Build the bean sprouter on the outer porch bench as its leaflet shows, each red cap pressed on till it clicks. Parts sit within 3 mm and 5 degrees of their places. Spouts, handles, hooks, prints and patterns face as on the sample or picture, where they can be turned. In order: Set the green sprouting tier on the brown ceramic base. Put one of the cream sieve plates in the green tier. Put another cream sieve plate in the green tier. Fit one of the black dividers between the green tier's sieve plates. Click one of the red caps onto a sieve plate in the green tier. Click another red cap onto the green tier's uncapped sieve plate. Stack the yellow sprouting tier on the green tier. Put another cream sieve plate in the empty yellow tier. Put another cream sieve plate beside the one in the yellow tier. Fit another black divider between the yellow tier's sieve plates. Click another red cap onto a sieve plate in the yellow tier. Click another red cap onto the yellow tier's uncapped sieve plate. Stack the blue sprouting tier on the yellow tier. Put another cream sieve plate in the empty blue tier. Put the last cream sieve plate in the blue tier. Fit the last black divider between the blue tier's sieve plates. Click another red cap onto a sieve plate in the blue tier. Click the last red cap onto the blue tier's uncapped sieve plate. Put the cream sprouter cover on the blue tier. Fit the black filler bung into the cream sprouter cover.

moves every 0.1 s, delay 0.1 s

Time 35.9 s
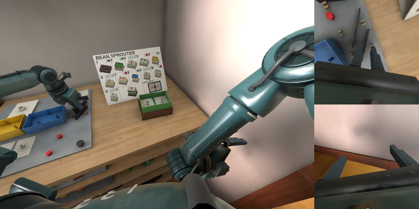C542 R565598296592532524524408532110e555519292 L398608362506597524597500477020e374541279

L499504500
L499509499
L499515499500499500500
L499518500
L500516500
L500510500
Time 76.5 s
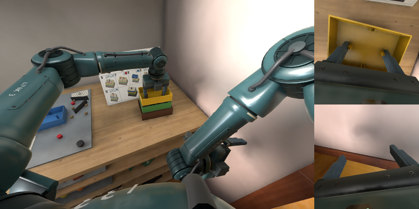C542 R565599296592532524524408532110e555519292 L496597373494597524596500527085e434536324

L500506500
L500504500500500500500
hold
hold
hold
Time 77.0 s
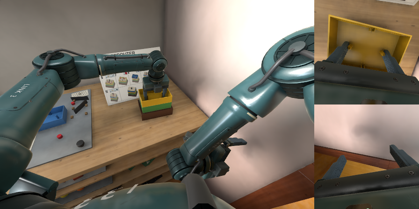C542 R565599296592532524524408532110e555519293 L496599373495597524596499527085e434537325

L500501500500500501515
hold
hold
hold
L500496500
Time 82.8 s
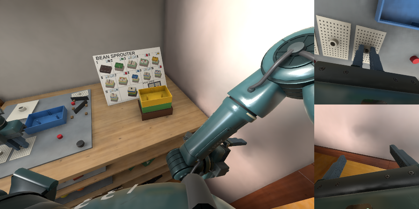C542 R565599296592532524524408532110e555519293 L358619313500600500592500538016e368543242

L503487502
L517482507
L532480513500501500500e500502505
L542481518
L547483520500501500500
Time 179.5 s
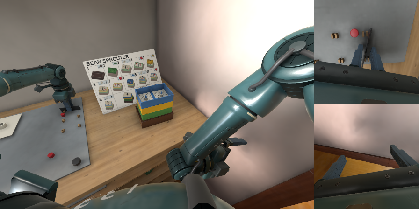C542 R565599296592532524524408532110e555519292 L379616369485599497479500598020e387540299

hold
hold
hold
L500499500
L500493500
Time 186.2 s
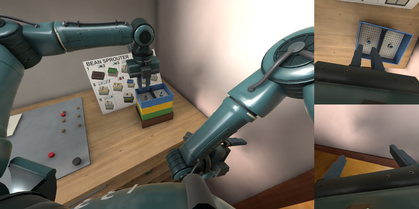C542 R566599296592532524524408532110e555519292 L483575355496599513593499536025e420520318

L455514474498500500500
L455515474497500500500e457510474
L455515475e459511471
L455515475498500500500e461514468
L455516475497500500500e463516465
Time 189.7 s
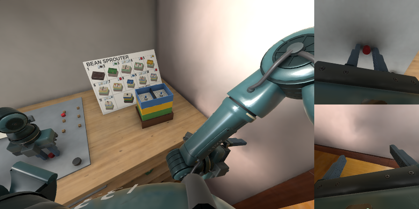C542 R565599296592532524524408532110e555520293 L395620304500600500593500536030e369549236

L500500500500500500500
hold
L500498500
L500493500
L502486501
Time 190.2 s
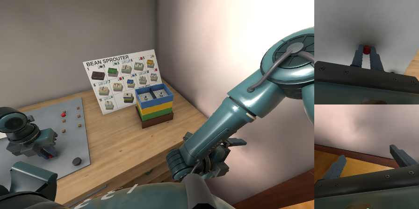C542 R565599296592532524524408532110e555520293 L395620304500600500593500536018e369549236

L510476505e499501505
L520468511e498501517
L530467517e497498531
L537470521e497494541
L541475523
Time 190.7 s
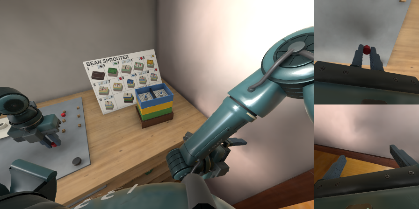C542 R565599296592532524524408532110e555519293 L405605310500600500593500536018e368548242

L543478524
L544479524
L544480524
L544482525
L545483525501500500500
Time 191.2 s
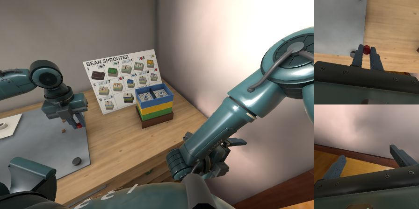C542 R565599296592532524524408532110e555519293 L428593323500600499593500536018e371540271

L546484525
L545485524
L545486524e533481542
L546486525e536481539
L546487525e538483535
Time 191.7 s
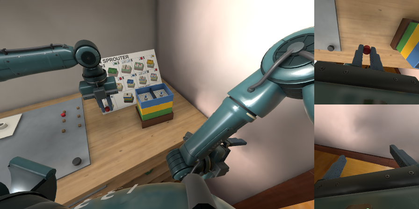C542 R565599296592532524524408532110e555519293 L452585336499600500593501537018e386530297

L547488525e540487532
L546489525e543488529
L546489525500500499500e545490526
L547490525e547492523
L547493525e548496520
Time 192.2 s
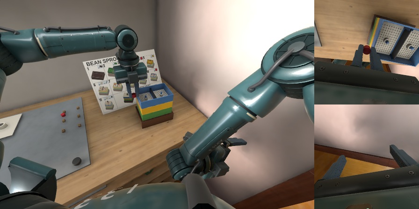C542 R565599296592532524524408532110e555519293 L478578350500600500593500537018e409522314

L546495525e550498517
L544497524e549499513
L538501521
L530506517500501499500
L518508511
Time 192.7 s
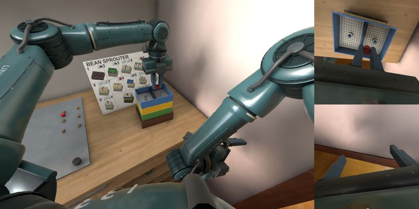C542 R565599296592532524524408532110e555519293 L500577363500600500593500537018e436521323

L509508505
L503505502
L500502501
hold
hold
L499505501
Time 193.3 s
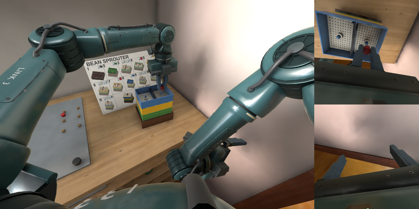C542 R565599296592532524524408532110e555519293 L504580365500600500593500536018e442524324

L498509502
L498511502
L500509501500499500500
L501508500
L500508500
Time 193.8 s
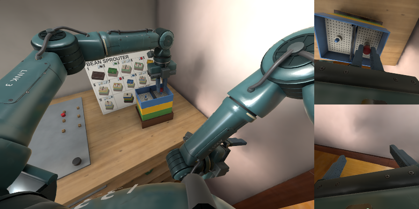C542 R565599296592532524524408532110e555519293 L504584366500600500593500537018e442526324

L500510500
L500511500
L500513500
L500516501
L500517501
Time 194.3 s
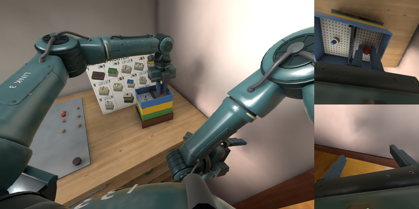C542 R566599296592532524524408532110e555520293 L504588366500600500593500537018e442528325

L500515501
L500509500e501499500
L500501500
L500498500
L500496500
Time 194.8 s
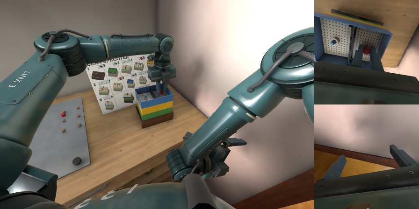C542 R565599296592532524524408532110e555519293 L504587366500600500593500537018e442526324

hold
hold
L500499501
hold
hold
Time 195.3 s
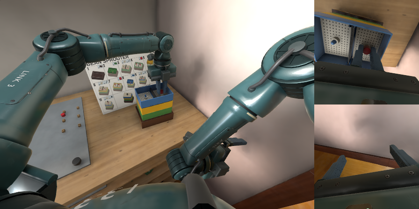C542 R565599296592532524524408532110e555519292 L504586366500600500593500537018e442526324

L500502499
L500504500
L499504500
L500502500500500500510
hold
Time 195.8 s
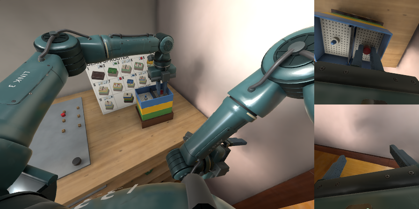C542 R565599296592532524524408532110e555519293 L504587366500600500593500537018e442527324

L500500500
hold
L500498500
L500494500
L499486500
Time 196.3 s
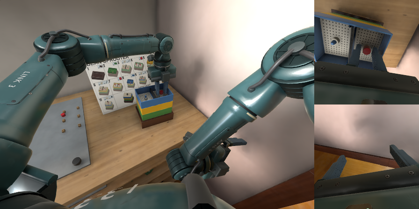C542 R565599296592532524524408532110e555519293 L504587366500600500593500537028e442527324

L497473500
L492465500
L475475499
L456493498500500501503e460494493
L447503498e454499491
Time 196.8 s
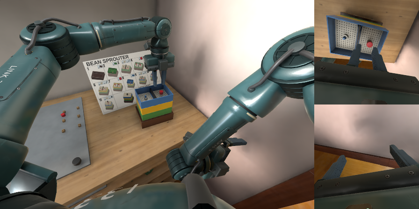C542 R565599296592532524524408532110e555519293 L499575366500600500593500537028e437522323

L447507497500500500500e454503489
L448509497e456506487
L447511498e459506485
L448512498
L448512498
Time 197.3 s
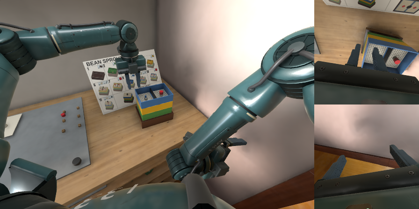C542 R566599296592532524524408532110e555519293 L470579364500600500593500537031e413523316

L448513498
L449513497
L449514498
L449514498e474507478
L449514498
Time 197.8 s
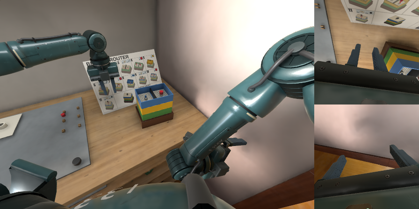C542 R565599296592532524524408532110e555519293 L442586363500600500593500537031e394529305

L449514497
L450516498
L450516498500500500500
L450517498
L450517498
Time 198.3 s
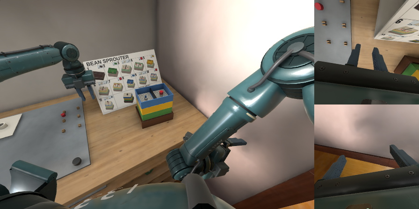C542 R565599296592532524524408532110e555519293 L414594361500600500593500537031e383534294

L451518498500500500500
L451518497
L453519497
L455520498500500500500
L463520499
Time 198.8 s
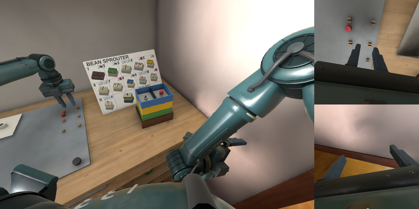C542 R565599296592532524524408532110e555519293 L387604360500600500593500536031e378538286

L472518499
Re501500500 L482514500e501499503
L491510500
L497504501
hold
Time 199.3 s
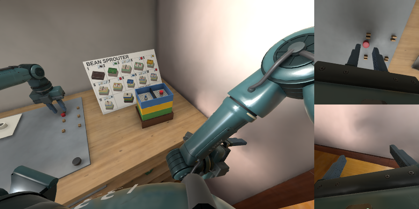C542 R565599296592532524524408532110e555519293 L374612359500600500593500536031e378539287

L500500500
hold
L500501500
L500504499
L500508499
L500513499
L500515500
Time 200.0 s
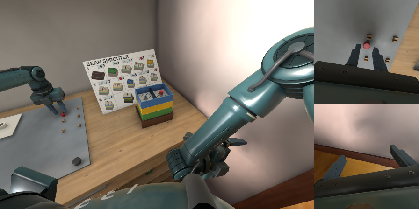C542 R565599296592532524524408532110e555519293 L373614359500600500593500536031e378539287

L500512500
L500508500
L500504500
hold
hold
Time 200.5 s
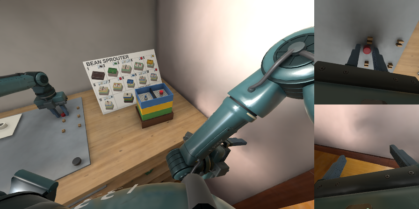C542 R565599296592532524524408532110e555519293 L373620359500600500593500536031e379541288

L500500500500500500469
hold
hold
hold
L501499500
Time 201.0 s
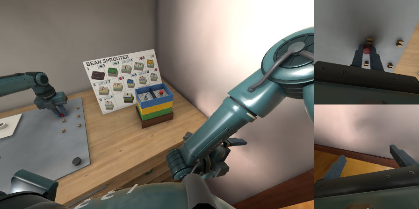C542 R565599296592532524524408532110e555519293 L373620359500600500593500536017e379541288

L500493500
L500485500
L505473500
L512464500
L526466499
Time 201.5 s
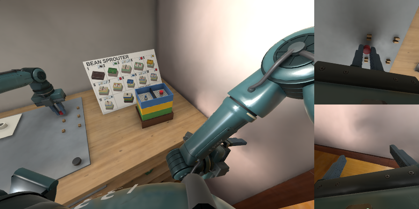C542 R566599296592532524524408532110e556519293 L374613359500600500593500536017e378539287

L541473499
L548478500
L550481500
L550482500e507492510
L552482500500500500500e509490514
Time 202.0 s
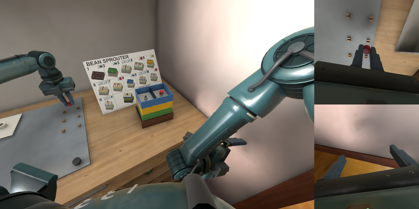C542 R565599296592532524524408532110e555519293 L395599359500600500593500537017e378537286

L552483500e511491516
L551485499e513492518
L551485499e515490519
L552485500500500500500e518489521
L552485500
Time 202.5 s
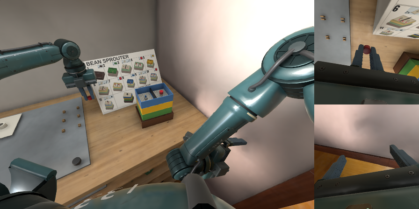C542 R565599296592532524524408532110e556519292 L424590359500600500593500537017e385532295

L552486500
L551487500
L552488499
L553488500
L553489500e534488521
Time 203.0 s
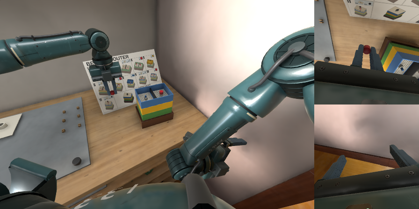C542 R565599296592532524524408532110e555519293 L452582359500600500593500537017e398527308

L552491500
L551492499
L544496499
L534501500
L522504500
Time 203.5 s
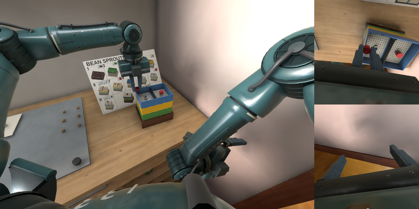C542 R565599296592532524524408532110e555519293 L479578359500600500593500537017e417522318

L512505500
L505504500
hold
hold
hold
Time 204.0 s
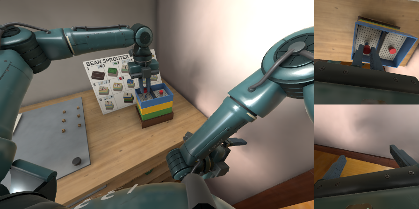C542 R565599296592532524524408532110e555519293 L486579359500600500593500537017e422523320

L500505500
L500510500
L500511500e500501500
L500509500
L500508500
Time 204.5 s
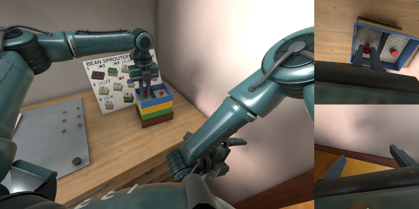C542 R565599296592532524524408532110e556519292 L486583359500600500593500537017e422524320

L500509500
L500510500
L500511501
L500513501
L499516501
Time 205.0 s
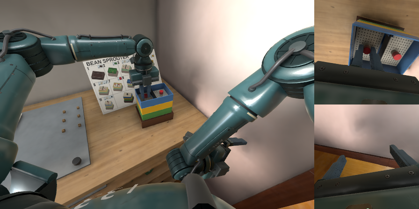C542 R565599296592532524524408532110e556519293 L486587359500600500593500537017e422526321

L499517501
L499516501
L499509501
L499502501
L499499501
L499497501
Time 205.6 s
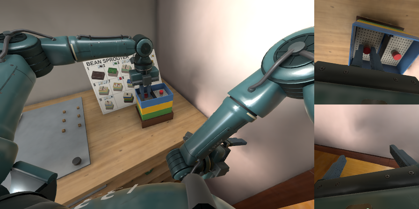C542 R565599296592532524524408532110e555519293 L486587358500600500593500537017e422526321

hold
hold
L500499500
hold
hold
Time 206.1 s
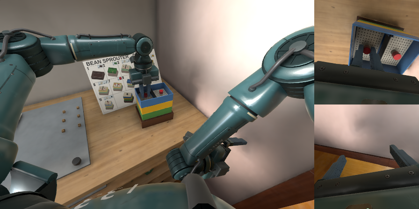C542 R565599296592532524524408532110e556519292 L486586358500600500593500537017e422526320

L500501500
L499503500
L499503500
L499502500500500500511
hold
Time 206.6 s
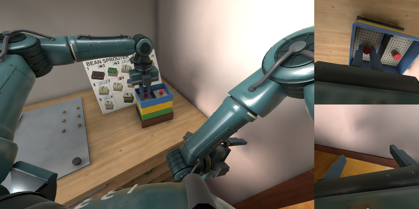C542 R565599296592532524524408532110e555519293 L486587358500600500593500537017e422526320

hold
L500500500
L501499500
L500493500
L500485500
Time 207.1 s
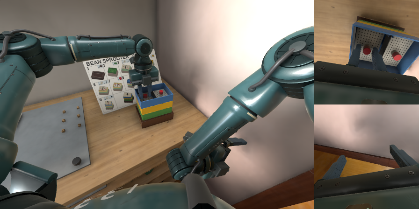C542 R565599296592532524524408532110e556519292 L486587358500600500593500537028e422526320

L499471500e500485497
L494462499e497481495
L476473497502498502500e480487489
L456491496503495503516e465496484
L445502496504494503500
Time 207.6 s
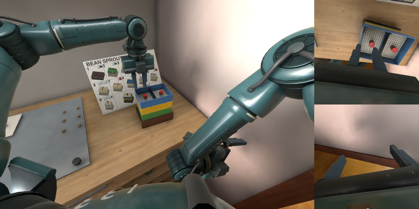C542 R565599296592532524524408532110e555519293 L478574358499600502592501539028e418520318

L444505495504495503500
L446508494503495503500
L446508495503494503500
L446508495503494503500
L445509495504495504500e468510471
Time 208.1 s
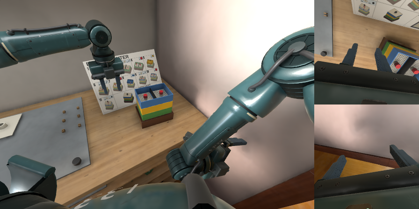C542 R565599296592532524524408532110e555519292 L449577355493599508587502548044e396524306

L446509495504495504500e471510470
L446509495503495503500
L446510494503494503500
L446510494503494503500
L446510494503495503500
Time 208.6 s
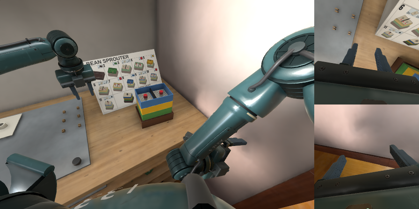C542 R566599296592532524524408532110e556519293 L419582351487598514582503557044e380531289

L446510495504495503500
L446511495504494503500
L447511495503494503500
L447511494503495503500
L446511494504495503500
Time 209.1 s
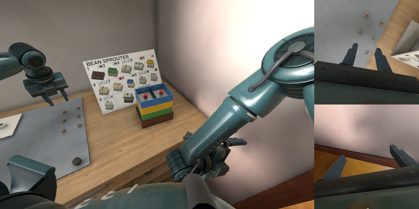C542 R565599296592532524524408532110e555519293 L390588349480596518576504565044e372539272

L446511494504495503500e496512477
L447511495504494503500e496511479
L448511495504494503500e498510484
L447512494503495504500
L447512495503495503500
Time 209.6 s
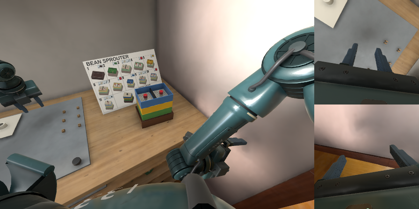C542 R565599296592532524524408532110e555519292 L361594345473594522569503573044e369545260

L447513495504495503500
L448513495504495503500
L448513494504495503500
L449514495504495503500e500502503
L451514496503495503500e501501507
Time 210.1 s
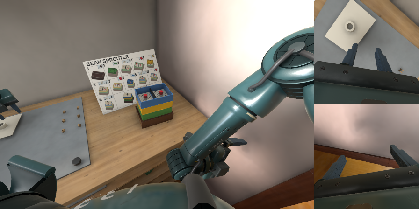C542 R565599296592532524524408532110e555519293 L332601342465590525562501579044e368546256

L458513497503496502500
L467512497503496502500
L479510499
L489508500501499501500
L496504500
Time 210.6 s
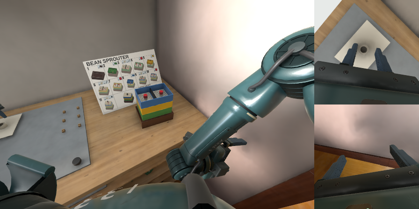C542 R565599296592532524524408532110e555519293 L313608340461588527556500583044e369546260

hold
L500500500
hold
L500501500
L500504499
L500509499
L500514499
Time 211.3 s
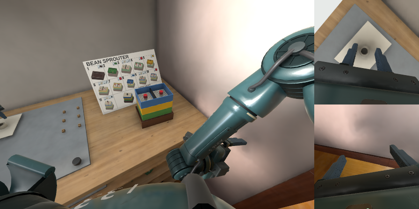C542 R565599296592532524524408532110e555519293 L313609340460588527556500583044e369545261

L500517499
L501514500
L500509500
L500504500
hold
